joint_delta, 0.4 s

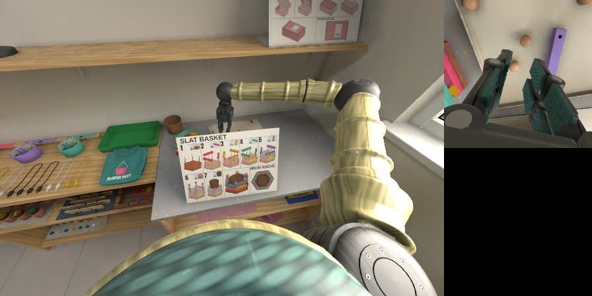R joints 100 53 74 105 -86 -81 -92, 737 -268 101, 0 0 -100, -60 -80 0, 27. Torso joints 588. Base. Head -20 47. Camera 125 -28 656, 64 -23 -73, -34 -94 0

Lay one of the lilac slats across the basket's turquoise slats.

R493562481525478513344500 T499 B500500500
